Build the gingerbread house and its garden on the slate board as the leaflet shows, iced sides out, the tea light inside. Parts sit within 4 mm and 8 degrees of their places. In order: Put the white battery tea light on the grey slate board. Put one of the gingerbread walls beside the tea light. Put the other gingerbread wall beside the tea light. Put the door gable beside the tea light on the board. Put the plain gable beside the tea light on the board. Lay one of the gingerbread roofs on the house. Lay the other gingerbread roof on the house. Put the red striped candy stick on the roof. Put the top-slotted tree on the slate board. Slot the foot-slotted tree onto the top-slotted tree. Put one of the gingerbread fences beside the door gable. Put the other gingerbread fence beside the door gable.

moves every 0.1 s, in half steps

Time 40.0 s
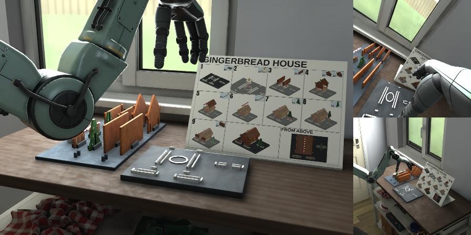C515 R503516445500600500547500588115t519487648i527625649m505626650r484626645e457529382

hold
hold
Ri501500500m501500500r500488501
Ri502500500m502500500r500451492
Ri503500500m502500500r502431465
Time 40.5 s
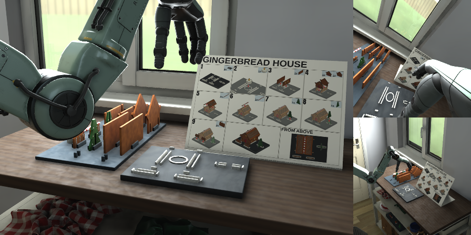C515 R503516445500600500547500588115t519487648i529625649m507626650r483588642e457529382

Rm502500500r503443438
Rr504475447
Rr501496473
hold
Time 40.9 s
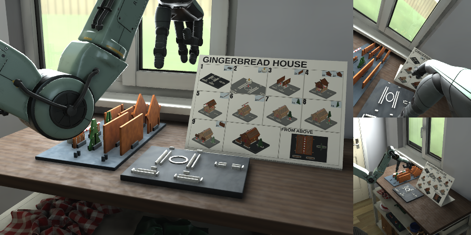C515 R503516445500600500547500588115t519487647i530625649m508626650r487548581e457529382

Rr500500498
B504500505
B516500516
B530501530
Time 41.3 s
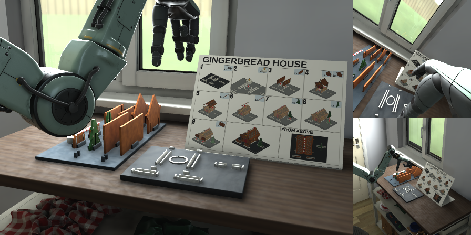C515 R501515449500600501545499589115t519487647i530625649m508626650r487548580e456529386

R501506511 B540501541
R500508513 B544502545
B543502544
R495496496 B537501537
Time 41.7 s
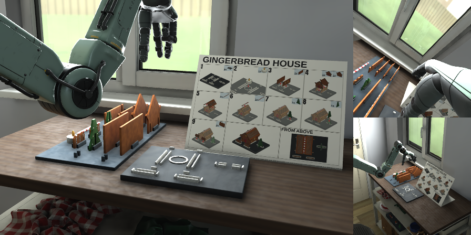C515 R488516485500600500531500595115t519487647i530625649m508626650r487548580e453529412

B525501524
R502496494 B510500511
hold
hold
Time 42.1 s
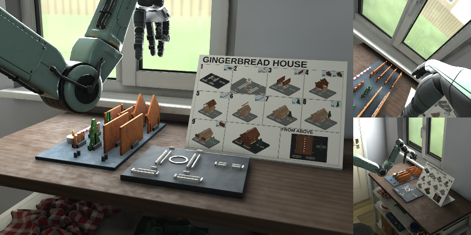C515 R484516491500600500528500596115t519487647i531625649m508626650r487548580e451528421

hold
hold
hold
hold
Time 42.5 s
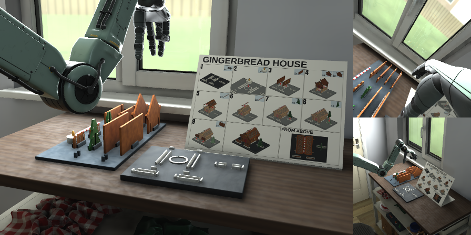C515 R484516492500600500528500596115t519487647i531625649m508626650r487548580e451529420

hold
R500498497
hold
R497502503t500502501i500496501m500498500
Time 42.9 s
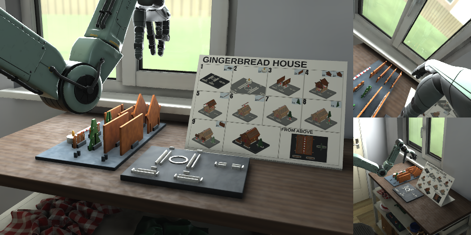C515 R484516491500600500528500596115t519487647i530625649m508626650r487548580e451529420

R486510504501498498500t500505501i500492501m500495500
R471520505503496500500t500508501i500490500m500492500
R445536507506496499500t500510501i500490500m500490500
R426550509507494498500t500509501i500491500m500490500
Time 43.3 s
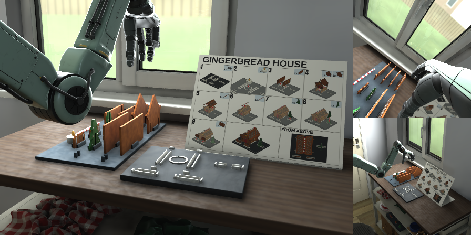C515 R475522493501600504526496597098t520496649i530611650m508615650r487548580e446534419

R417560510504492498500t500506500i500490500m500490500
R415564506504492498500t500504498i500490500m500489500
R416568502503492500500t500503498i500490500m500489500
R417570497503492500500t500506500i500490500m500489500
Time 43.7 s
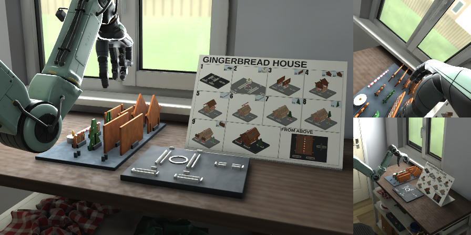C515 R457537494502600506520493598077t520504649i530598650m508601650r487548580e432546412

R420572494503492500500t500509500i500495500m500490500
R421574493500492500500t500510500i500495500m500495500
R424574492499492502500t500511500i500496500m500495500
R428574491499494502500t500504500i501500500m500499500
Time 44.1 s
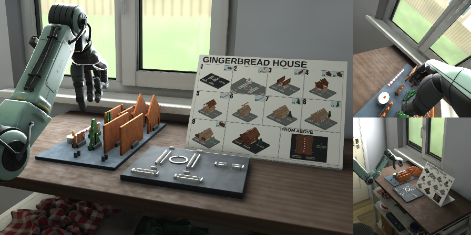C515 R439553492502600507514493599057t520516649i530592650m508593650r487548580e420557401

R436570490499494502500t500506499i500496499m500494499r500500499
R445560489499494502500t499500500i500499500m500499500r499500500
R462542493t500503500
R477524497499500502500t500504500i500499500m500499500
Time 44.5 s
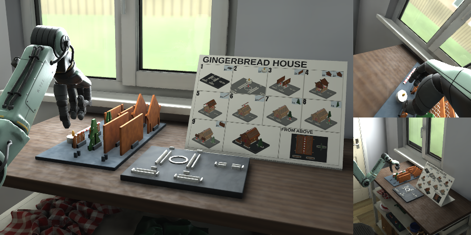C515 R429565490501600506511494599053t519519649i531591650m508591650r486548580e413562391

R488512498t501513499i500494499m500494499r501501497
Rt500502500i500501500m500501500r501500500
Ri500503500
hold
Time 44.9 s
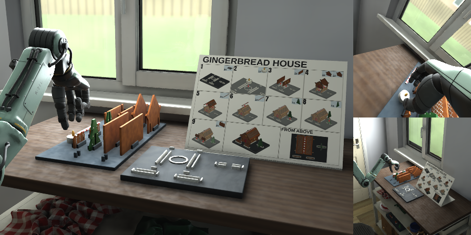C515 R428566490501600505511495599047t520524648i531590650m508590650r487548579e412563390

Rm500501500
R502504501t500499500
R502512501
R503520500
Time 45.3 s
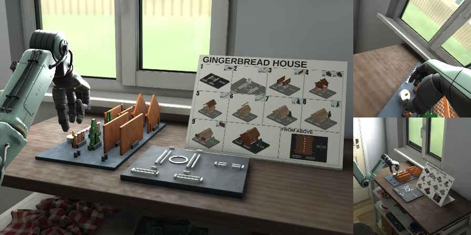C515 R428568490501600505511495599050t519522648i531591650m508591650r487548580e412563390

R503524500
R503526500
R502526501
R500526500
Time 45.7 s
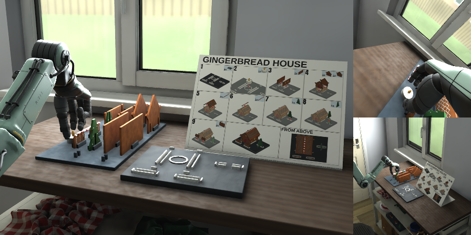C515 R429574490501600505511495599050t519522648i531591650m508591650r487548580e412564387

R500522500
R500516500
R500510500
hold
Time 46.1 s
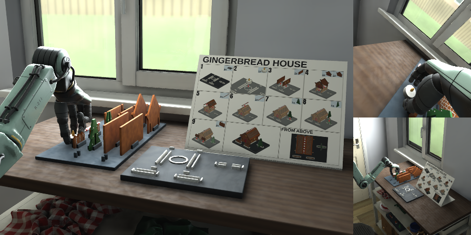C515 R429577490501600505511495599050t519522648i531591650m508591650r487548580e411565385

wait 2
Rt500503500i500497500m500497500
Rt500505500i500496500m500495500
Ri500496500
Rt500504500i500496500m500495500
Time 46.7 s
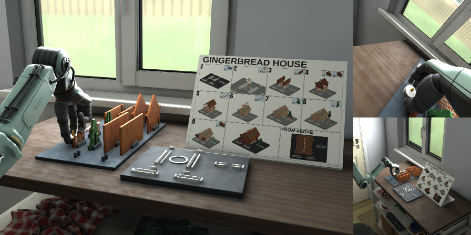C515 R429577490501600505511495599042t520526648i531587650m508587650r487548580e411565385

Rt500503500i500496500m500495500
Rt500503500i500496500m500495500
Rt500503500i500496500m500495500
Rt500504500i500496500m500495500
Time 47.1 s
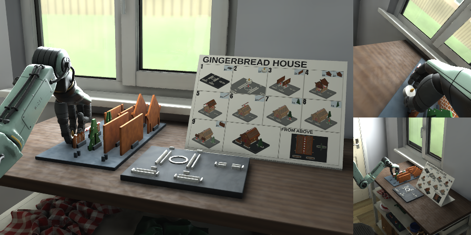C515 R429577490501600505511495599033t520529649i531582650m508581650r487548580e411565385

Rt500499500i500496500m500501500
Ri500496500m500501500
Ri500496500
Rt500506499i500501500m500497499
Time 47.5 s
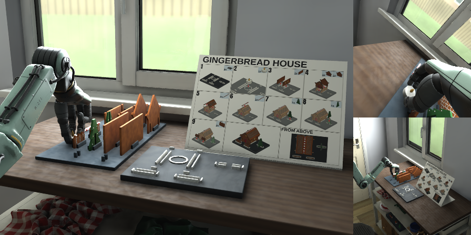C515 R429577490501600505511495599033t520527649i531578650m508581650r487548580e411565385

Rt501510499i500500499m500495499r500500497
Rt501508499m500497499r500500496
Ri499497499m500496499
Rt500507498r500500496
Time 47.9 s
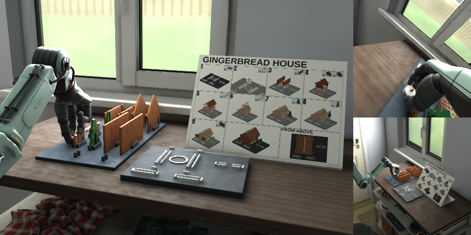C515 R429577490501600505511495599030t520531649i531580649m508580650r487548576e411565385

Rt500508498i499496499m500495498
Rr500500497
Rr500501497
R500496500r500501497
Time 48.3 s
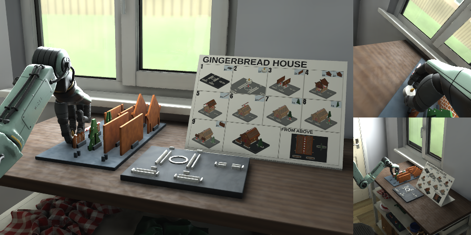C515 R429577490501600505511495599030t520531648i530579649m508580650r487549572e411565385

R499490502
R502474501i500497500r500501498
R506450499
R514430496500502500500
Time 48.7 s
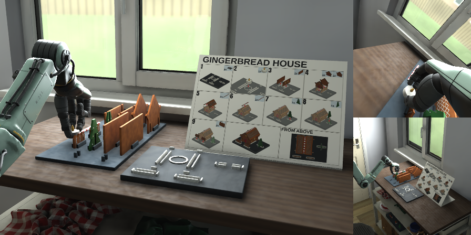C515 R429573490501600505511495599030t520531648i531580650m508580650r487550569e412564388

R526418487500504500500i499496499r499502499
R544418481500508500500t500510498m500494498
R561428472500512500500t500511498i499495499r500501499
R574442465497516500500t501512498
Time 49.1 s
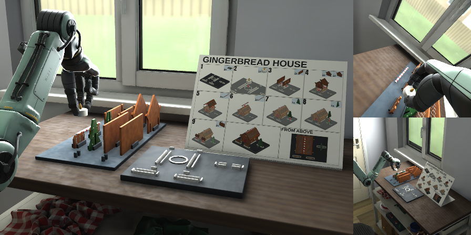C515 R438553486501600506517493598029t520531648i530579650m508580650r486552568e418560395

R584456463497518500500
R588470461500520500500
R591484458500520500500
R592498459498518499500
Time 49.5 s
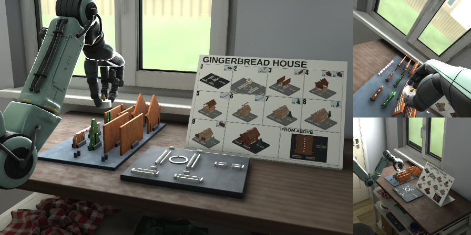C515 R458546477501600506532494595029t520531649i530579650m508580650r487552568e426558396

R592510459498518499500
R591522458501516498500
R588532458501512498500
R585542461498508499500
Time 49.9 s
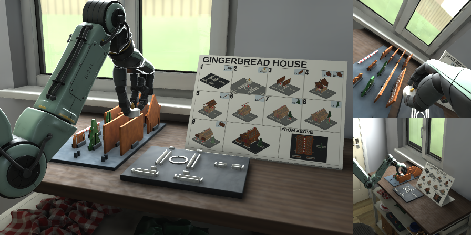C515 R478551468502600506542494590029t520531649i530579650m508580650r487552568e432559390

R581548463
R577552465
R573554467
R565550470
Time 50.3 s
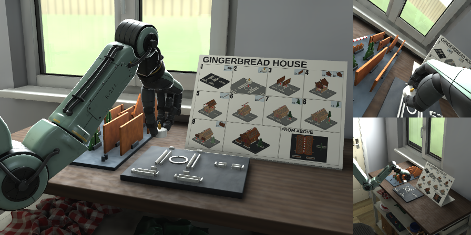C515 R496562460502600505543495590029t520531649i530579650m508580650r487552568e436560383

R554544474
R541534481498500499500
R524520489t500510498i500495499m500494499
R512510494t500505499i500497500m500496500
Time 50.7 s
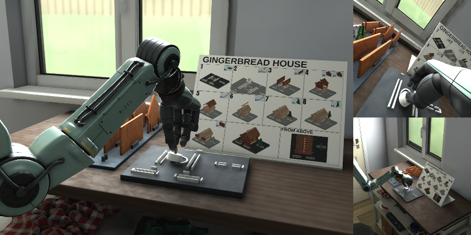C515 R505570456502600505543495590012t521543646i530574649m508574648r487552568e438560380

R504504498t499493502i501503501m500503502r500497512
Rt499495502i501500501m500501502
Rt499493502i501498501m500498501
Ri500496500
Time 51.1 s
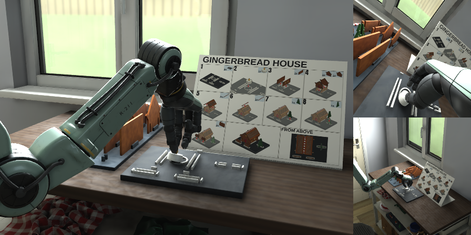C515 R506570456502600505543495590016t520538648i531574650m508573650r487549579e438560380

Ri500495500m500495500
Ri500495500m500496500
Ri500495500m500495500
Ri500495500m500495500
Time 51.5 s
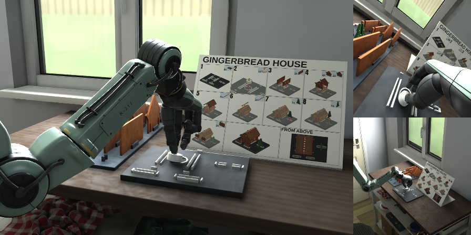C515 R506570456502600505543495590012t520536649i531567650m508567650r487549579e438560380

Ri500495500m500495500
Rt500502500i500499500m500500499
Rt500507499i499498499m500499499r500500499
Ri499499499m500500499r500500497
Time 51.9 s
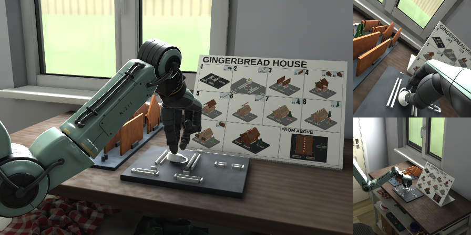C515 R506570456502600505543495590007t520537649i531564650m508564649r487549579e438560380

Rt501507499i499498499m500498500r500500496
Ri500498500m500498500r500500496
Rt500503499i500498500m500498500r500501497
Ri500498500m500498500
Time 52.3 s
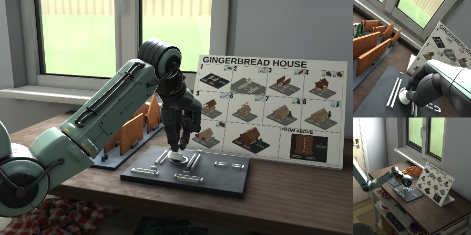C515 R506570455502600505543495590000t520545648i530562649m508562649r487549575e438560380

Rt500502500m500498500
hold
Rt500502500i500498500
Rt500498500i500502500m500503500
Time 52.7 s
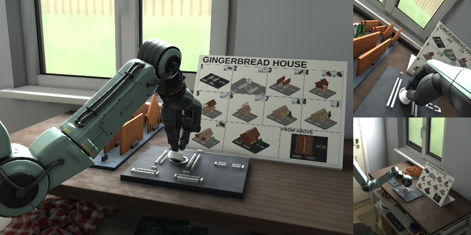C515 R506570455502600505543495590000t520546647i530560650m508560649r487550574e438560380

R500500500t499488501i501508500m500515501r500499503
R498500496t499478501i503528502m500524501r500499505
R497498495t500479501i501526502m500525501r500499505
R497496495i499516499
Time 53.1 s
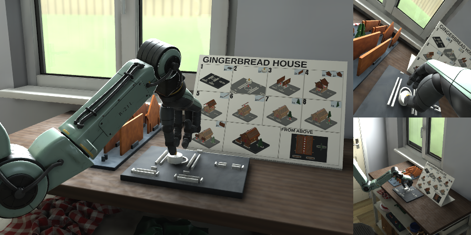C515 R506570455502600504543495590030t519530649i532579651m508580650r487549578e437560379

R497494495i498507499
R496494492
R496492492
R495492493
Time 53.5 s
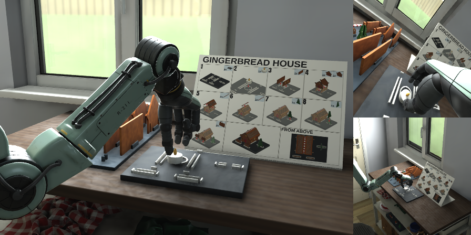C515 R505569453502600505543495590050t520521649i530590650m508591650r487548579e437561379

R493492492
R496492492
R497494495
hold
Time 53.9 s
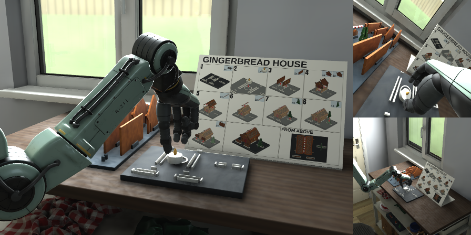C515 R504567452503600505543495590050t520521649i530590650m508591650r487548579e437561378

hold
R500500500
R501504498
R501510498502500501500
R500518500
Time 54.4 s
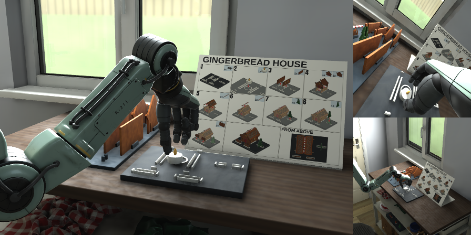C515 R504568452502600505543495590050t520521649i530590650m508591650r487548579e436561378

R500524500
R500524500
R498522499
R500516500
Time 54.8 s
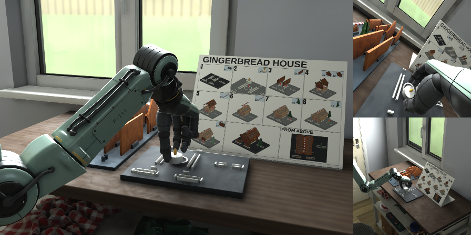C515 R504573452502600505543495590050t520521649i530590650m508591650r487548579e434562376

R500510500
hold
hold
hold
Rt500504500i500495500m500496500
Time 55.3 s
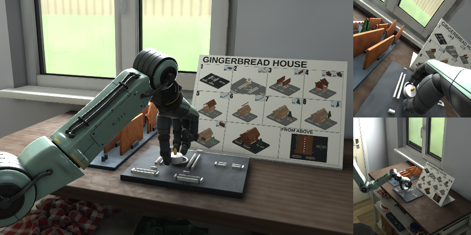C515 R504575452502600505543494590050t520521649i530590650m508590650r487548579e434562376

Rt500506500i500494500m500495500
Ri500494500m500494500
Rt500504500i500494500m500494500
Rt500504500i500494500m500494500
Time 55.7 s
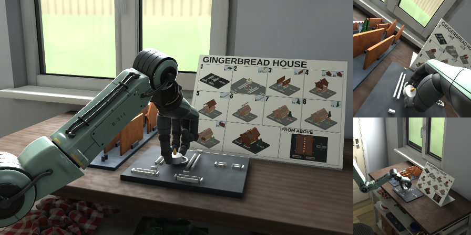C515 R504575452502600505543494590035t520528649i530582650m508583650r487548579e434562376

Rt500504500i500493500m500494500
Rt500504500i500493500m500494500
Rt500503499i500498499m500499499
Rt500508498i500497498m500498498r500500498
